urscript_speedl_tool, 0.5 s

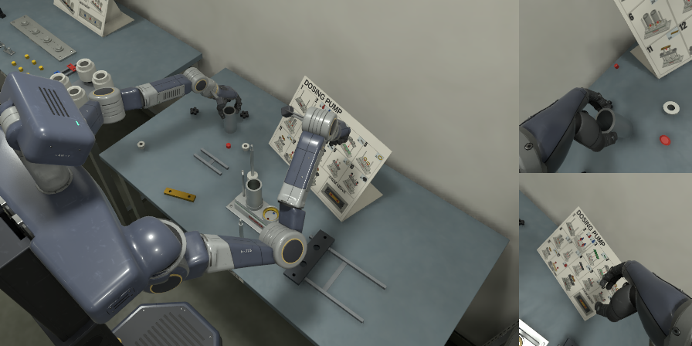R 184 950 820, 0 100 1, 53 0 85, 32, tips 15 23 124, 24 70 125, 6 70 125, -10 40 66, -22 39 59. L -119 1172 1184, 0 100 0, -78 0 -62, 41, tips 15 -18 124, 25 -73 125, 7 -75 125, -10 -40 61, -21 -40 54. Base. Camera 2123, 0 79 61, 100 0 0

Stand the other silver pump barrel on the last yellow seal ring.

speedl(in_tool([0.000, 0.001, 0.000, 0.00, 0.00, 0.00]), a=5) # right
rq_move(171) # right
set_thumb([0.000, 0.000, 0.000]) # right
set_index([0.000, 0.000, 0.000]) # right
set_middle([0.000, 0.000, 0.000]) # right
set_ring([0.000, 0.000, 0.000]) # right
set_little([0.000, 0.000, 0.000]) # right
speedl(in_tool([0.008, 0.009, -0.113, -0.01, 0.00, 0.05]), a=5) # left
rq_move(184) # left
set_thumb([0.000, 0.000, 0.000]) # left
set_index([0.000, 0.000, 0.000]) # left
set_middle([0.000, 0.000, 0.000]) # left
set_ring([0.000, -0.003, -0.006]) # left
set_little([-0.001, -0.003, -0.004]) # left
set_base([0.000, 0.000, 0.000])
